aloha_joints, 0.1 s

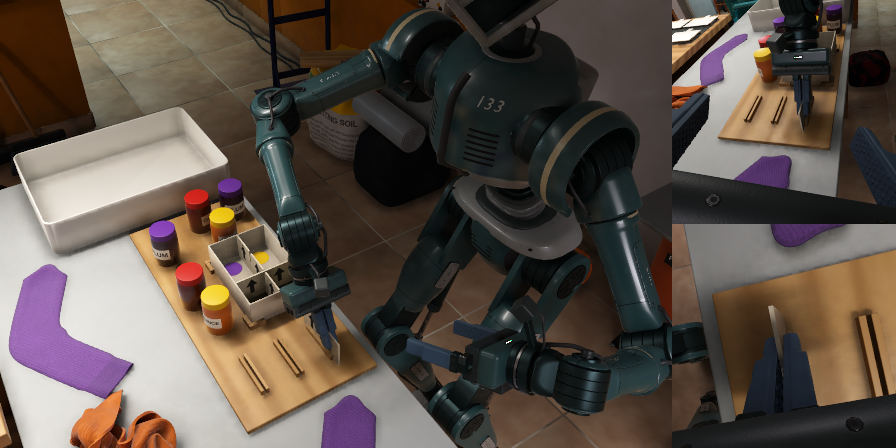R joints 74 15 -94 86 -94 55 -22, 449 81 48, -1 46 -89, 100 0 0, 2. L joints 1 42 27 110 -67 89 -80, 392 295 236, 32 -90 -29, -90 -18 -41, 110. Torso joints 394. Base. Camera 852 754 993, -40 -64 -65, -85 53 0
[0.012, 0.728, 0.467, 1.921, -1.163, 1.547, -1.393, 1.00, 1.299, 0.265, -1.646, 1.500, -1.648, 0.958, -0.377, 0.02, 0.394, 0.000, 0.000, 0.000]

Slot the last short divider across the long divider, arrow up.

[0.012, 0.728, 0.467, 1.921, -1.163, 1.547, -1.393, 1.00, 1.335, 0.276, -1.628, 1.538, -1.640, 0.987, -0.330, 0.00, 0.394, 0.000, 0.000, 0.000]
